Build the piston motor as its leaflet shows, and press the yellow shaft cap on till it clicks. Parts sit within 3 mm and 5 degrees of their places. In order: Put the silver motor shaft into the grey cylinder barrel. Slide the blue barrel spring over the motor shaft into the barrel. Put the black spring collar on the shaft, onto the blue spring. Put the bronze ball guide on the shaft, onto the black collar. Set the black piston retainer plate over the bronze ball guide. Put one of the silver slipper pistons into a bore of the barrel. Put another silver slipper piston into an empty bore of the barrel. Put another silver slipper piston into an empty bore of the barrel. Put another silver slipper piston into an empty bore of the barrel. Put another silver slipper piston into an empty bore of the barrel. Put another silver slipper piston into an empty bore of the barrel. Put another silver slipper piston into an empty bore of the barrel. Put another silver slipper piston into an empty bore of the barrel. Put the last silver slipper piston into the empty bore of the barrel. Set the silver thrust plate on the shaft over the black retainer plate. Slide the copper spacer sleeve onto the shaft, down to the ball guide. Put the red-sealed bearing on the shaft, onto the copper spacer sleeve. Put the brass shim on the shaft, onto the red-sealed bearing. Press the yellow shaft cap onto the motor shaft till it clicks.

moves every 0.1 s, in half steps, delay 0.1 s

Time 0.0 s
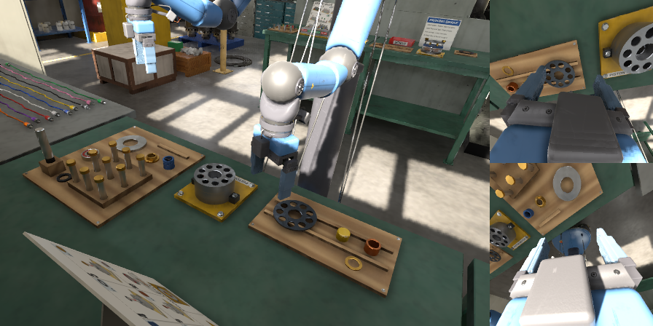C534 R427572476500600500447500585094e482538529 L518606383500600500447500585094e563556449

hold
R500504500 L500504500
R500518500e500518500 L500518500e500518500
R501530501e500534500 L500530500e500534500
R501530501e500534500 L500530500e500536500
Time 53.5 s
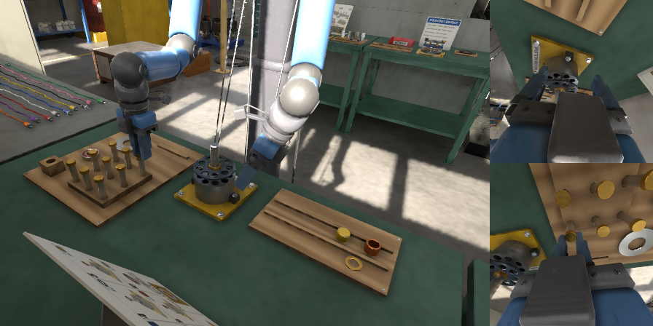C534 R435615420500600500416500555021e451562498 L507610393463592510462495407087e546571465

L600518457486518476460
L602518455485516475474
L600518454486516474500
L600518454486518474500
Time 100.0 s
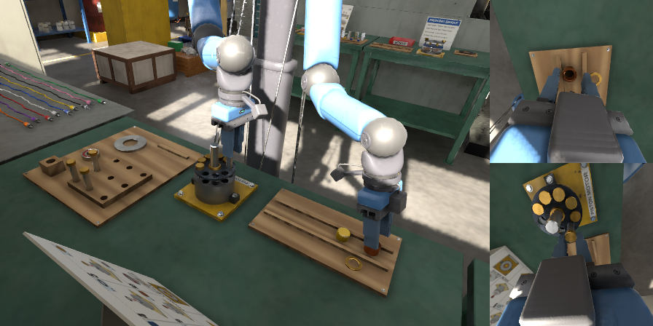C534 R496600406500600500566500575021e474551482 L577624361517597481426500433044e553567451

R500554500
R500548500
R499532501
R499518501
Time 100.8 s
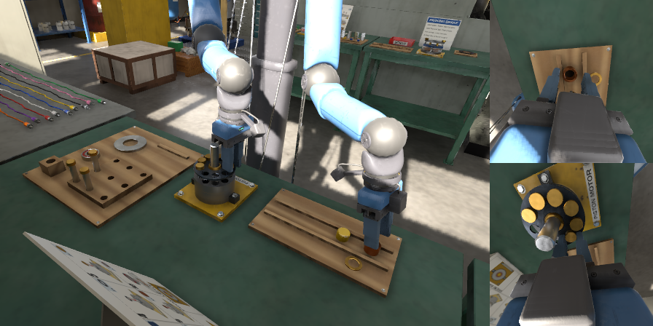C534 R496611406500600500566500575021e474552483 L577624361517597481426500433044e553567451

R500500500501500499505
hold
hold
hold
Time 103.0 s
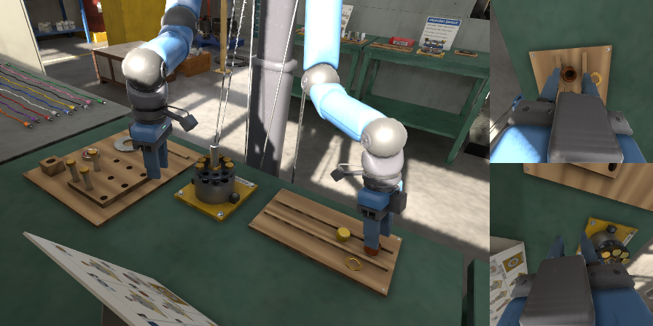C534 R451605389500600500512500599034e455540468 L577624361517597481426500433044e553567451

R401508515500466500500
R403508519500466500500
R406508522500466500500
R407508523499466501500
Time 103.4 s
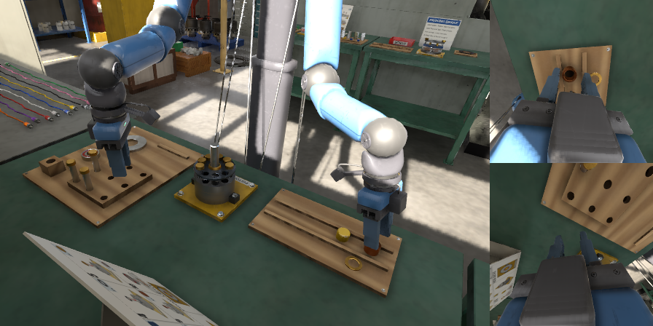C534 R430607392500600500486500599034e445540470 L577624361517597481426500433044e553567451

R413508523499468501500
R424508520500468500500
R435506516500470500500
R451506514500482500500
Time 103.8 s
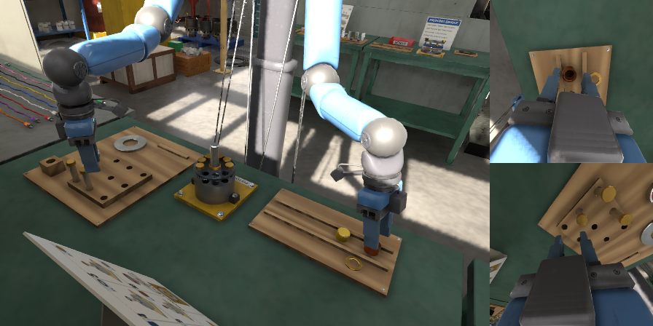C534 R411609397500600500462500593034e437540472 L577624361517597481426500433044e553567451

R464506513
R480502506
hold
hold
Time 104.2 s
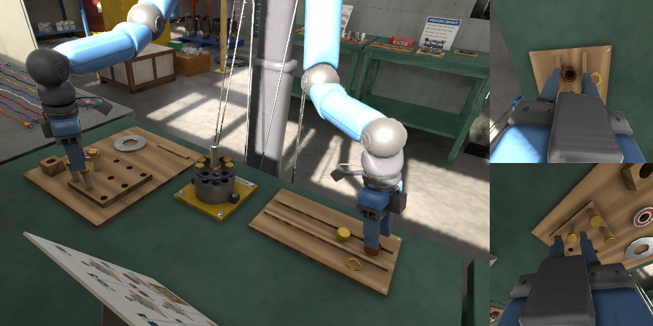C534 R403610400501600500455500589034e432539473 L577624361517597481426500433044e553567451

hold
hold
R500510500
R500518500
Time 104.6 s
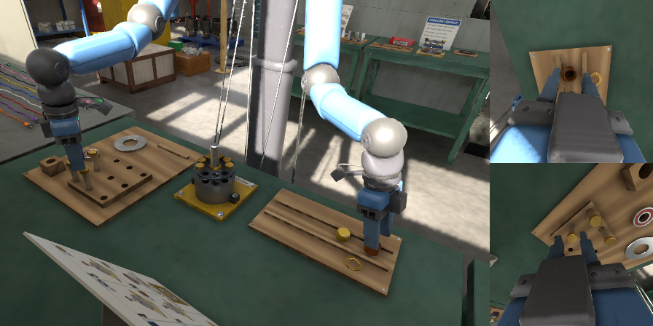C534 R403610400500600500455500589034e432539473 L577624361517597481426500433044e553567451

R500520500
R500518500
R501512501
hold
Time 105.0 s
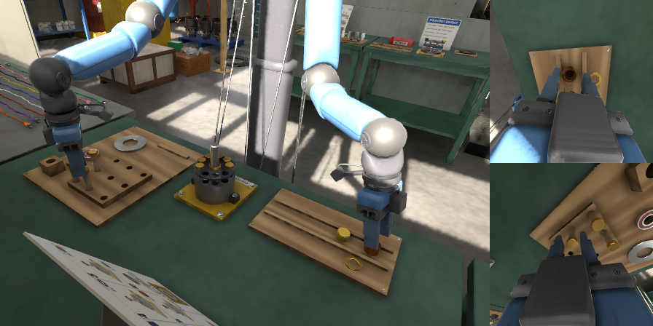C534 R403615400500600500455500589034e432538472 L577624361517597481426500433044e553567451

hold
R500500500499500501466
hold
hold
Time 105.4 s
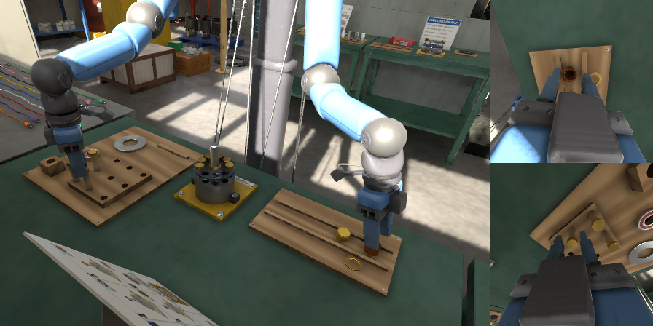C534 R403615400500600499455500589034e432538472 L577624361517597481426500433044e553567451

hold
hold
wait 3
R500484500
R500466500
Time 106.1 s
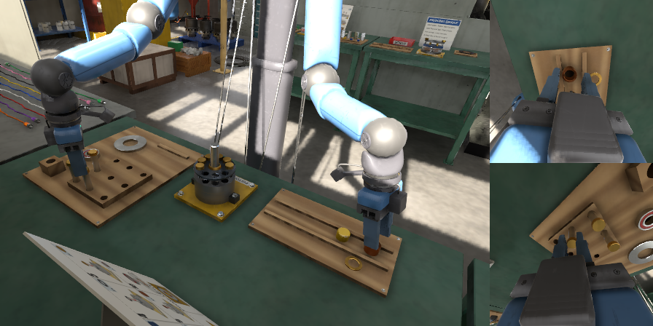C534 R403615400500600499455500589021e432539472 L577624361517597481426500433044e553567451

R500444500
R504432501
R523438499501496499500
R542454496501492499500
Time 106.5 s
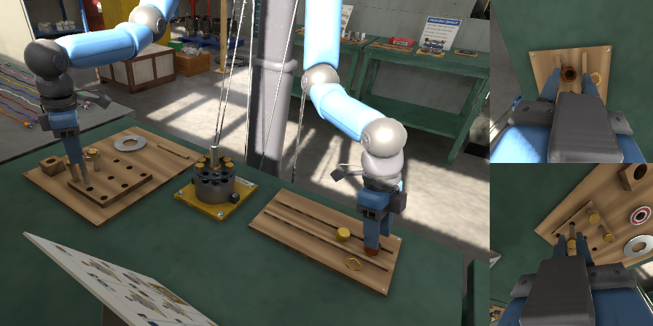C534 R403604400500600499455501589021e433541474 L577624360517597481426500433044e553567451

R559468492501482501500
R570480492501472501500
R582486492500468500500
R590488491500468500500
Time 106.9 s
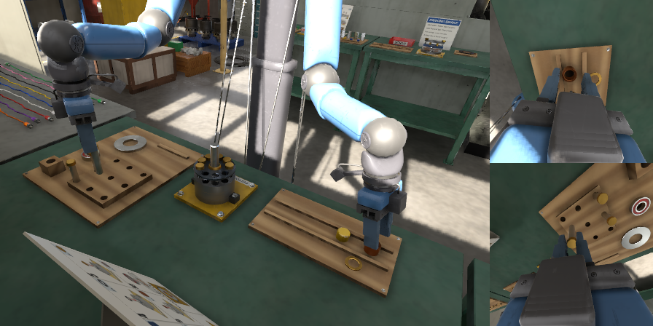C534 R415597398500600500443500583021e439543474 L577624361517597481426500433044e553567451

R596488491500468500500
R599490494501468499500
R599490494500468497500
R599490494499468499500
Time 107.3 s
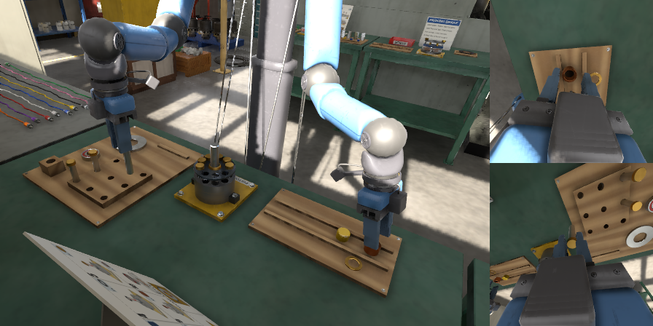C534 R436594396500600500425500566021e449545474 L577624361517597481426500433044e553567451

R599488497500468500500
R598488498500470500500
R596488500500470500500
R593490502500468500500
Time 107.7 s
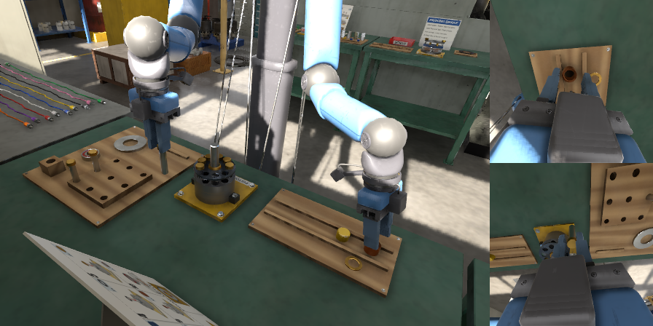C534 R457592394500600500411500546021e458546474 L577624360517597481426500433044e553567451

R592490507500470500500
R591490511501470499500
R585490517501470499500
R576492519500472500500
